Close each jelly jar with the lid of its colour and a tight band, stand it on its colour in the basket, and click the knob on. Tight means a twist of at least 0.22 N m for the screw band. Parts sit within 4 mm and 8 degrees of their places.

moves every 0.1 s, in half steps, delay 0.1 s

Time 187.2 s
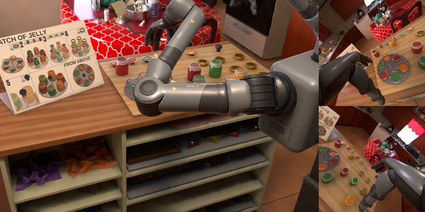C532 R593615636500600499443500582096t517487622i529606624m506607625r482607621e675627612 L510639582500600500558500418096t517513622i529394623m506393625r482393621e502634485

hold
Rm500498500
Rm500481499r501490501
Rm500456486r504458495
Ri500499500m500445464r505437468
Rm500459457r504449448
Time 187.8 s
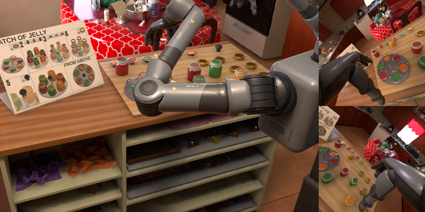C532 R593615636500600499443500582086t517487622i529606624m506573617r485578620e675627612 L510639582500600500558500418096t517513622i529394623m506393625r482393621e502634485

Rr501477454
hold
Rm500498494r500500492
Rm500500495
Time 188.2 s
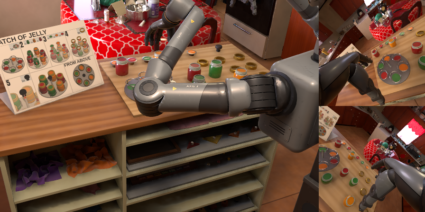C532 R593615636500600499443500582071t517487622i529605624m506544579r487540568e675627612 L510639582500600500558500418096t517513622i529394623m506393625r482393621e502634485

Rr500500499 B505500504
B517500514
B532501527
R488506509 L490506506 B544502537
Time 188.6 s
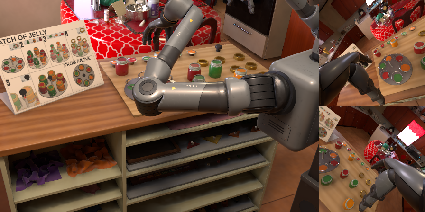C532 R585614639499600500440499580071t517487622i529605624m506544575r487540567e666627619 L504638582499600500561501421096t517513622i529394623m506393625r482393621e499634486

B549502540
B547502537
B539501531
B525501519
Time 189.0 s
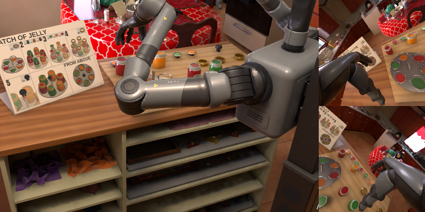C532 R555615650500600499432501573071t517487622i529605624m506544575r487540567e644627634 L481640584500600499569499427096t517513622i529394623m506393625r482393621e490634486

R512494493 L511494496
hold
hold
hold
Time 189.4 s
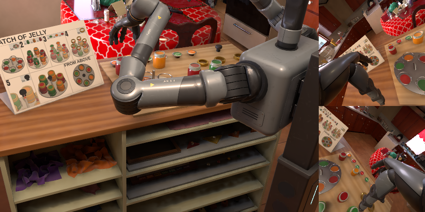C532 R552614650500600499430500572071t517487622i529605624m506544575r487540567e636627640 L479638583499600500570500429096t517513622i529394623m506393625r482393621e486634487

hold
hold
hold
hold
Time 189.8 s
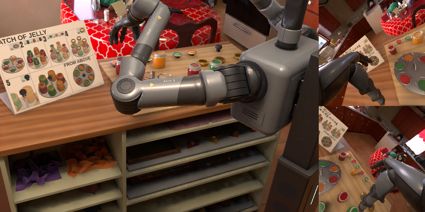C532 R551615651500600499430500572071t517487622i529605624m506544575r487540567e636627640 L478639584500600500570500429096t517513622i529394623m506393625r482393621e486635487

hold
hold
R498530527500504500500t500504501i499491501e528494500
R500562556500506500500t500509502i499486502e544508498
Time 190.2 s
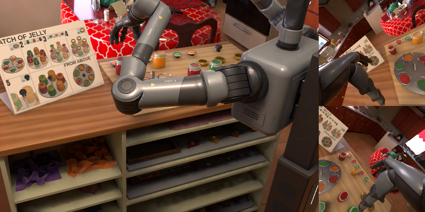C532 R550617653500600499431500573069t517488622i529602624m506544575r487540567e638626640 L478639583500600500570500429096t517513622i529394623m506393625r482393621e487635487

R505584573500508500500t500511501i499485497e539528496
R506596581500508500500t500512500i499487492e532536494
R506600586502508499500t500511495i500495495e528534494
R503598585503508501500t500511490i500496494e514544492
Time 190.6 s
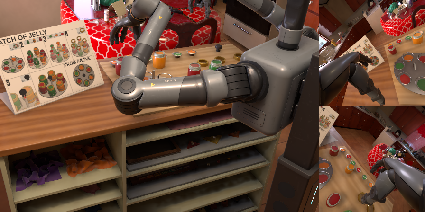C532 R551636670500600499436501576045t517503623i527584619m506544575r487540567e646633639 L479639584500600500570500429096t517513622i529394623m506393625r482393621e487634486

R503600585503506501500t500510497i500494498m500500499r500500499
R502598583500506500500t500498502i500499497m500499500r500501500
R503598585500508500500t500499498i500501498m500500501r500500501
R502600583503508501500t500503499i500497500m500500499r500500499
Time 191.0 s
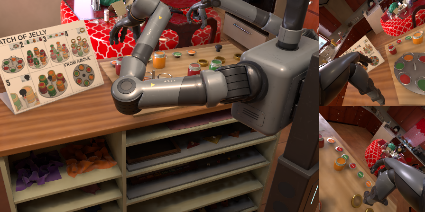C532 R552655686500600498439501579038t517508620i527581616m506543575r487541566e646640637 L478639584500600500570500429096t517513622i529394623m506393625r482393621e487635487

R501602581503508501500t501514497i499488499m500500497r500500497
R503600580502508499500t500501497i500501500m500501500r500499500
R502602577502508499500t500502499i500498498m500500499r500500499
R502602570503508501500t500493498i501508500m500500502r500500502
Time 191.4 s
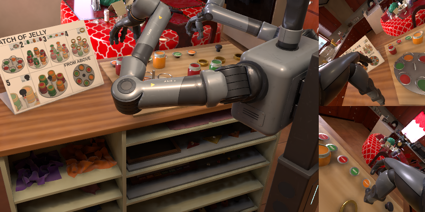C532 R552680706501600499445501583031t517514616i527578615m506544574r487540566e639648636 L479639584500600500570500429096t517513622i529394623m506393625r482393621e486635487

R501588551503508501500t500496498
R500568534503506501500
R499538515503504501500i500501500
hold
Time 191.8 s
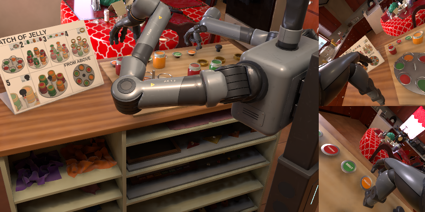C532 R552695715500600499448501586036t517511614i527583615m506544575r487540567e633652634 L478639584500600500570500429096t517513622i529394623m506393625r482393621e486635487

hold
hold
hold
hold
hold
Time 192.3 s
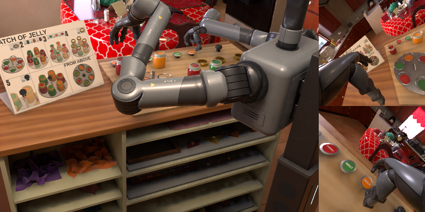C532 R552695714500600500449500586036t517510614i527582615m506544575r487540567e633652634 L478639584500600500570500429096t517513622i529394623m506393625r482393621e487635487

hold
R500510506
R502520510
R500526506
R501528502
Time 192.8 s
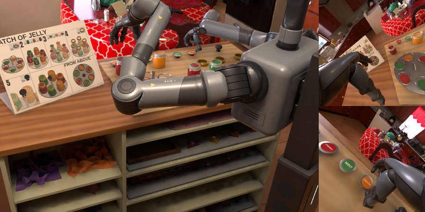C532 R552698716500600500449500586036t517510614i527582615m506544575r487540567e632652634 L478639584500600500570500429096t517513622i529394623m506393625r482393621e487635487

R500530500
R500530500
R500524500
R502516499
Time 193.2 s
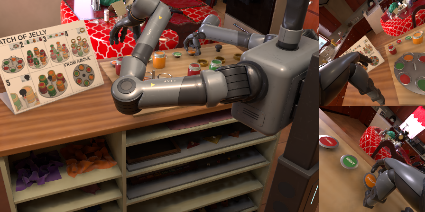C532 R552704716500600500449500586036t517510614i527582615m506544575r487540567e631654633 L479639584500600500570500429096t517513622i529394623m506393625r482393621e487635487

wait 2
R500506500
Rt500499500
R500504500
R502494499
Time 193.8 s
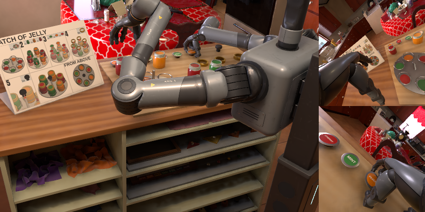C532 R552705716499600500449500586036t517510613i527582615m506544575r487540567e630655633 L479639583500600500570500429096t517513622i529394623m506393625r482393621e487635487

R502484499
R501484502
R500492500
hold
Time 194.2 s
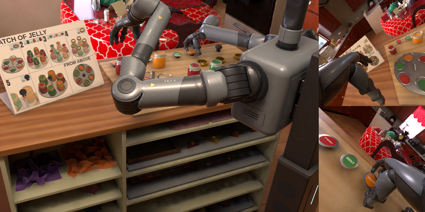C532 R553703716500600500449500586037t517510613i527582615m506544575r487540567e631654633 L478639584500600500570500429096t517513622i529394623m506393625r482393621e487635487

hold
Rt500503496i500497496
R500500500500502500500t500505494i500495494
Rt500505495
Rt500505498i500496498
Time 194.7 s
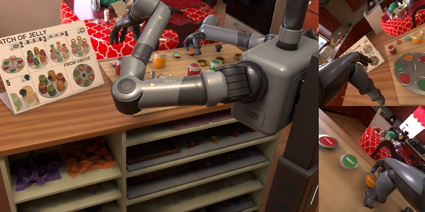C532 R553703716500600500449500586032t517513610i527579611m506544575r487540567e631654633 L478639584500600500570500429096t517513622i529394623m506393625r482393621e487635487

Rt500505499i500496499
Rt500501500i500499500
R502500499t500502499i500498499m500500499r500500499
R500498500t501504500i500497499m500500497r500500497
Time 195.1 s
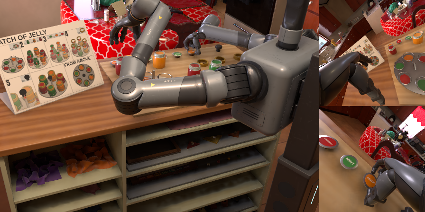C532 R552703716500600500449500586027t517516608i527576609m506544575r487540567e631654633 L478639584500600500570500429096t517513622i529394623m506393625r482393621e487635487

R500496500
R501490497500498500500t500504499i499495499m500500497r500500497
R512472482500486500500m500500497r500500497e539488506
R526454462500470500500m500500497r500500497
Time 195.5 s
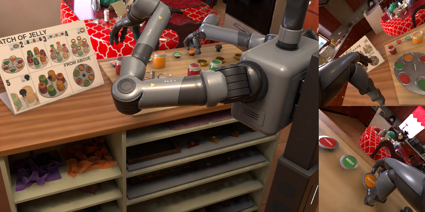C532 R553701715500600500448500585027t517517608i527576609m506544571r487540563e635653634 L478639584500600500570500429096t517513622i529394623m506393625r482393621e487634486

R546448437500458500500m500500497r500500497
R559454415500450500500
R565460404497448499500m500500497r500501498
R565464402497448499500
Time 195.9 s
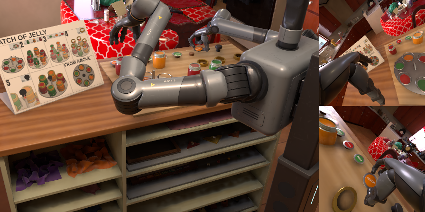C532 R563691700500600501423499564027t517517608i527576609m506544568r487540560e659649632 L479639584500600500570500429096t517513622i529394623m506393625r482393621e487634487

R563466403497448499500
R563468403496448500500m500501499r500501499
R565468402496448500500
R565470404497448499500
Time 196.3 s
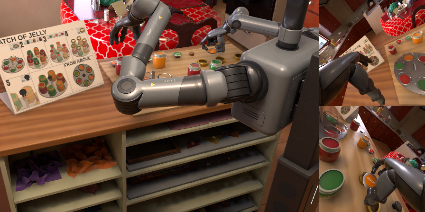C532 R577684679500600501405499530027t517517608i527576609m506544566r487542559e680637625 L478639584500600500570500429096t517513622i529394623m506393625r482393621e487634486

R565472402497448499500
R564474400497448499500
R565478402497448499500
R562484405497448499500
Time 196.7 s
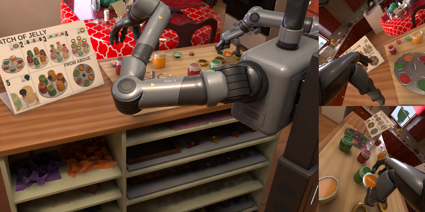C532 R591678657500600502400500492027t517517608i527576609m506545565r487542558e693631614 L478639584500600500570500429096t517513622i529394623m506393625r482393621e487634486

R552496424497448497500
R538506444497452497500
R519506471497470499500
R505502492
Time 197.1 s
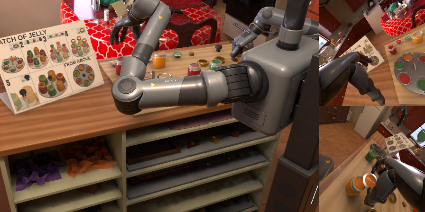C532 R601678643500600501408500460027t517517608i527576609m506545566r487542558e697636609 L479639583500600500570500429096t517513622i529394623m506393625r482393621e487634486

R501500497497498499500
hold
R500500500
hold
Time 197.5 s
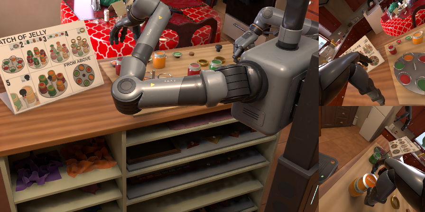C532 R602678642500600500410500456027t517517608i527576609m506545566r487542558e697637609 L479639584500600500570500429096t517513622i529394623m506393625r482393621e487634486

hold
hold
R503510497
R503520492
R502524493
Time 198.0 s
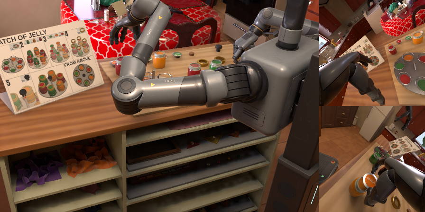C532 R602680641500600500410500456027t517517608i527576609m506545566r487542558e697637608 L478639584500600500570500429096t517513622i529394623m506393625r482393621e487634486

R499526498
R500530500
R500528500t502504500
R500522500
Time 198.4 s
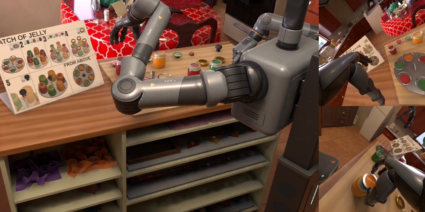C532 R602686641500600500410500456027t517517608i527576609m506545566r487542558e697639608 L478639584500600500570500429096t517513622i529394623m506393625r482393621e487634486

R500514500
hold
hold
hold
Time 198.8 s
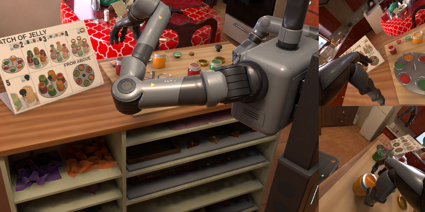C532 R602688641500600500410500456028t518516608i527576609m506545566r487542558e697639608 L478639584500600500570500429096t517513622i529394623m506393625r482393621e487634486

R500498500t500502500i500498500
R502494499500502500500t499500500i500499500
R502494499t500499500i500501500
R497490503500502500500t500498500i500502500
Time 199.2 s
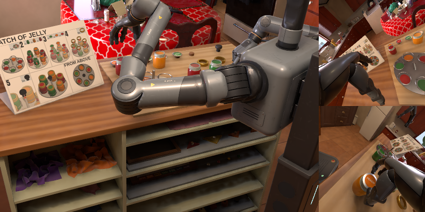C532 R602687641500600500410500457028t518516608i527576609m506545566r487542558e698639608 L478639584500600500570500429096t517513622i529394623m506393625r482393621e487634486

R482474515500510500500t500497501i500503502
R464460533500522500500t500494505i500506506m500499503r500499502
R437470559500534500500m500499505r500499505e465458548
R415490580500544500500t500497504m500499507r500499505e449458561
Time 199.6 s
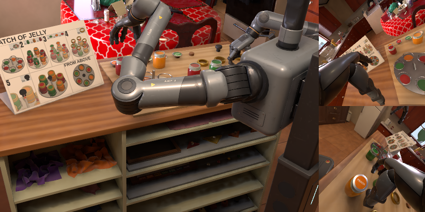C532 R596681646500600500405500467035t518512611i527581613m506544567r487542559e695637611 L479639584499600500570500429096t517513622i529394623m506393625r482393621e487634486

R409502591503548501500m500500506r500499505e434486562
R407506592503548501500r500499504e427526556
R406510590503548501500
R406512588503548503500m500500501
